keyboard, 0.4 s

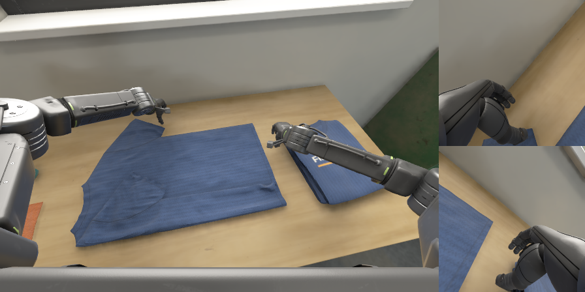R 220 571 441, 0 99 17, 0 -17 99, 46, tips 13 10 105, 18 69 105, 3 69 105, -10 68 102, -23 70 92. L -235 553 543, 0 100 5, -1 5 -100, 46, tips 12 -10 105, 18 -69 105, 3 -68 106, -10 -69 102, -24 -71 92. Base. Head 0 54. Camera 1429, 0 82 58, 100 0 0

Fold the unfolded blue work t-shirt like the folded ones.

R> a27 f1 w29 k2 q3 x22 thumb 1 18 -3 index 0 -10 -1 middle 0 -6 -1 ring 0 -3 0 little 0 -4 0 L> a41 f6 w6 k1 q3 x12 thumb 0 -3 0 index 0 3 0 middle 0 3 0 ring 0 3 0 little 1 3 0
